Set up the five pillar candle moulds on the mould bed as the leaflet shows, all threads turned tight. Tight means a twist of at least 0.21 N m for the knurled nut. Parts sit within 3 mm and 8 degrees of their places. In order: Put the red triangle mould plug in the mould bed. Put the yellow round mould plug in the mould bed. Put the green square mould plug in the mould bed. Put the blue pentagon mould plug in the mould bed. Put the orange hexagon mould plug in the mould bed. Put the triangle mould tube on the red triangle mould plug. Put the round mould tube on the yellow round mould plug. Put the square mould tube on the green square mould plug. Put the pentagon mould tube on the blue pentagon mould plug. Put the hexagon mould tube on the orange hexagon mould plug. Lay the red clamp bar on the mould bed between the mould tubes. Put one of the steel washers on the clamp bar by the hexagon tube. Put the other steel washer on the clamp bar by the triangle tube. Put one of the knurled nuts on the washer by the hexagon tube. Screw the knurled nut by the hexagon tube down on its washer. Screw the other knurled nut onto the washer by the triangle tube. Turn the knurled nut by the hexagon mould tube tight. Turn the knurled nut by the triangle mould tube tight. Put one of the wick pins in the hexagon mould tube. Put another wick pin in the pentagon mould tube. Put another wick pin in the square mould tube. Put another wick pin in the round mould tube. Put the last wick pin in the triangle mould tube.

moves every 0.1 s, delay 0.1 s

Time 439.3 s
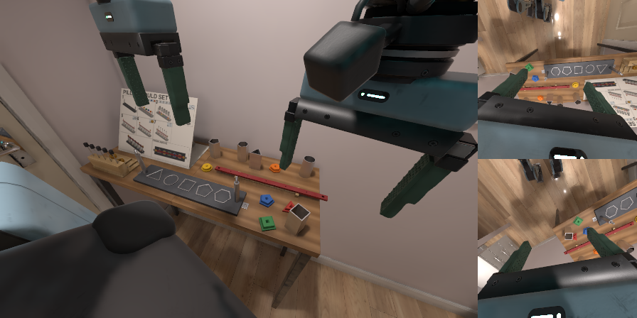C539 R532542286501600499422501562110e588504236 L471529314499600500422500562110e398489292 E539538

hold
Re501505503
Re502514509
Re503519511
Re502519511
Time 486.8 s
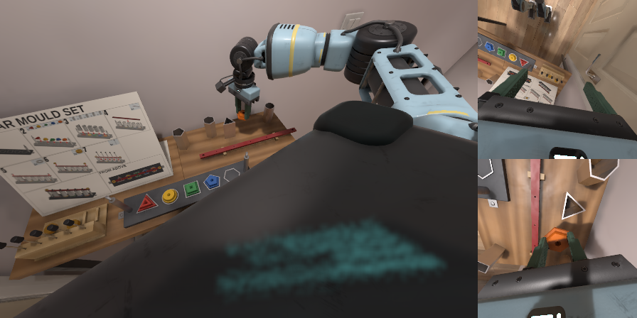C555 R505607373500600500435500576038e577539345 L404527234500600499419499441110e399491160 E464555

R490483452499508500500
R489491450499509500500
R489498450500510500500
R490507450499509500500e491498502
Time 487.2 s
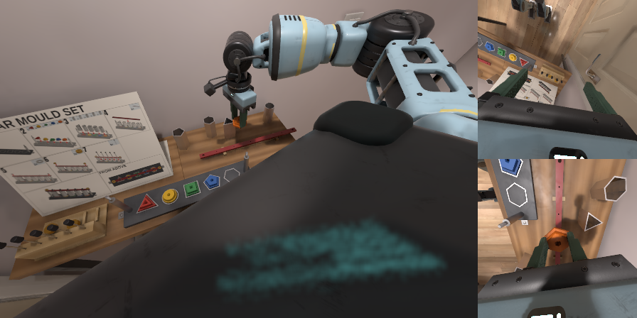C555 R501600351500600500446500584038e577536344 L404527234500600499419499441110e399491160 E464555

R490514452499509500500e486499503
R490522457500508500500
R492529462500507500500
R494537470499506500500
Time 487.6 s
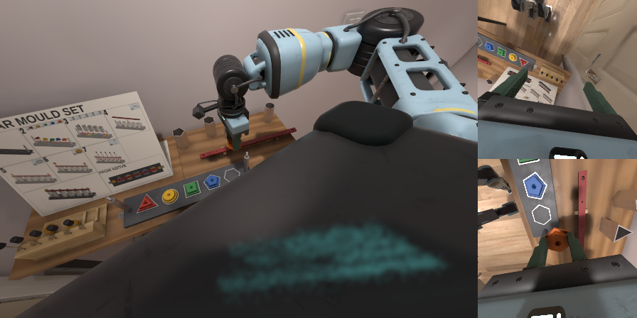C555 R497608331501600501457500590038e570538346 L404527234500600499419499441110e399491160 E464555

R495541478499504500500
R497541486
R499537494500501501500
R500526498e494511499
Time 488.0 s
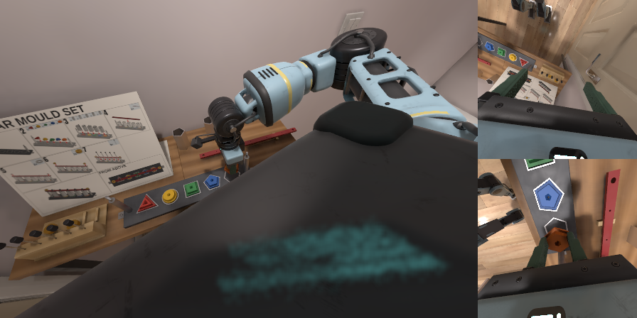C555 R496625322501600500462501592038e565548347 L404527234500600499419499441110e399491160 E464555

R500515500
R500506501
hold
hold
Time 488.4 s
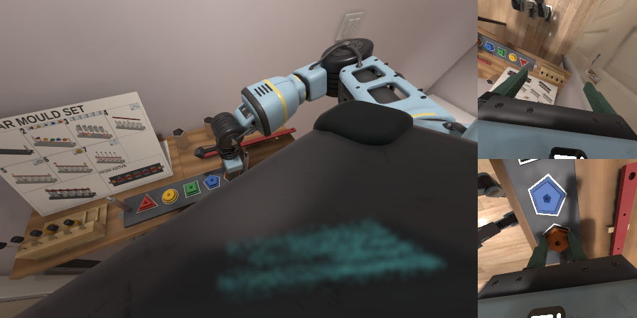C555 R496631322500600500462501593038e564549347 L404527234500600499419499441110e399491160 E464555

R500503500
R500507500500499499500
R500508500
R500507500500500500500
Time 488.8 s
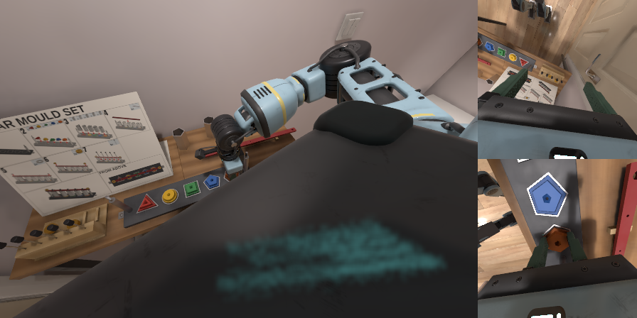C555 R495634322501600500461501592038e563551347 L404527234500600499419499441110e398491160 E464555

R500503500
R500501500
hold
hold
